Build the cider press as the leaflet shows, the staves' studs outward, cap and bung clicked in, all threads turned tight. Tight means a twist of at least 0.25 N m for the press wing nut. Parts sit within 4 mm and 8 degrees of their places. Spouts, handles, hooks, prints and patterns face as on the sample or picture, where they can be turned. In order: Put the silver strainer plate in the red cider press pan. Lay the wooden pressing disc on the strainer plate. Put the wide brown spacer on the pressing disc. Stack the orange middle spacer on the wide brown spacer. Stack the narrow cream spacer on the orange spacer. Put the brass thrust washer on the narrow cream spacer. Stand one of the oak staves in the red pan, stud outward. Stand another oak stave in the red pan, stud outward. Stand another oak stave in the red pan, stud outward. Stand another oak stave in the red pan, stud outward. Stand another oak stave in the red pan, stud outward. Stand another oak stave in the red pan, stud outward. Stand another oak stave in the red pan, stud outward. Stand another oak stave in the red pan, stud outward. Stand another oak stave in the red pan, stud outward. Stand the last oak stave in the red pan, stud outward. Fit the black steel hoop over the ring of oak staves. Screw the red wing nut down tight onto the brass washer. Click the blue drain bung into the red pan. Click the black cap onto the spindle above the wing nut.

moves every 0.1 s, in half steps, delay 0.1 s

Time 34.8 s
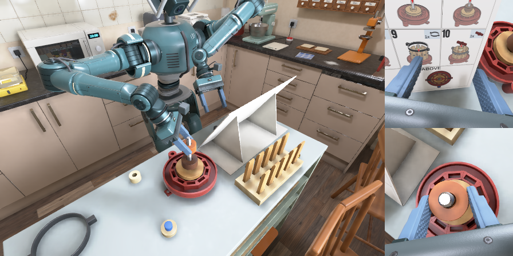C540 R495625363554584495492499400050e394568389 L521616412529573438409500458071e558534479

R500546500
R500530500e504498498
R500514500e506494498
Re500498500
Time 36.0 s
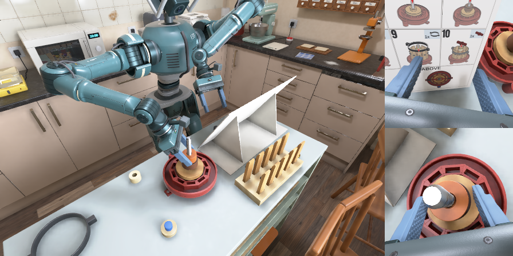C540 R495632363554584495492499400064e395569389 L521616412529573438409500458071e558534479

R482474501
R474466497502500504500
R468468490502500508500
R459478478501500518500
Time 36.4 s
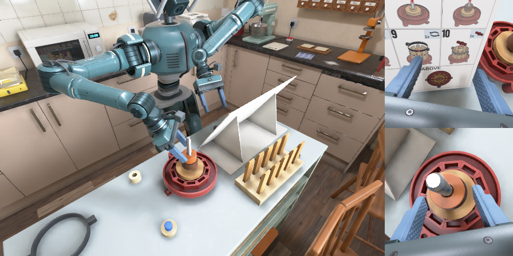C540 R490626362553585495492499400064e392569391 L521616412529573438409500458071e558534479

R448490465503500528500
R440500457502500534500
R438508455502500534500
R452510466503500528500
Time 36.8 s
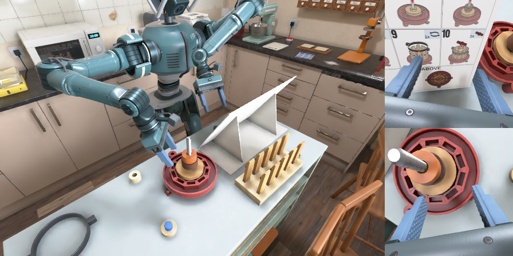C540 R477625353531595497492499400064e393567390 L521616412529573438409500458071e558534479

R467510476501500520500
R485506489
R496502496500500504500
hold
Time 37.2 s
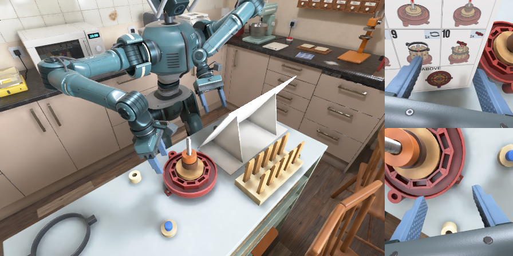C540 R472626350522597498492499400064e395566389 L522616412529573438409500458071e558534479

R500500500
Re500490502
hold
B500501496
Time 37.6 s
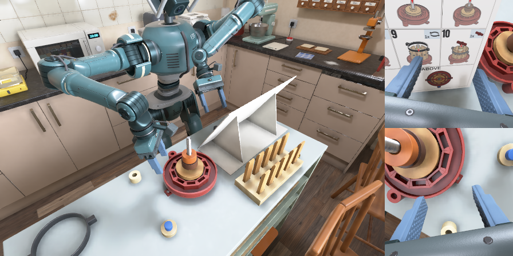C540 R472626350522598498492499400064e396565389 L521616412529573438409500458071e558534479

B498506486
B497513472
B495520458
B494526446
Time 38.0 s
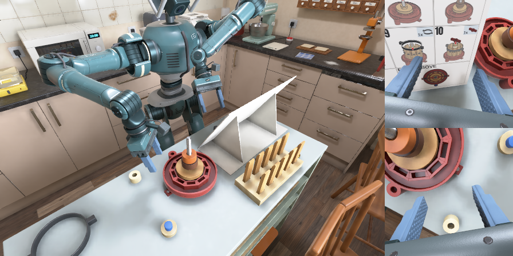C540 R464626354522598496484499401064e390565399 L517616412524573436406500465071e559534476

B494530437
B494533431
B493535427
B493534428
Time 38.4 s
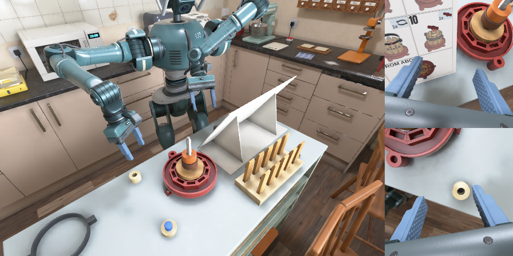C540 R443626369521598492464499407064e380565428 L507616414511573433401500484071e561534469

B494532431
B494529438
B495525447
B496519459
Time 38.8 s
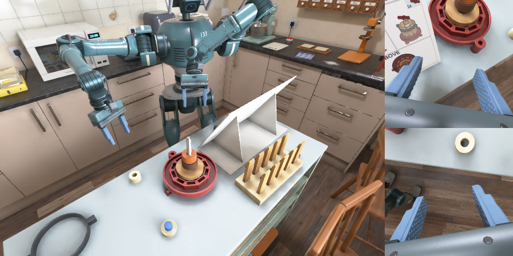C540 R427626386519597488447499415064e376565455 L498616418498573432400500503071e561534462

B497513473
B498506487
hold
hold
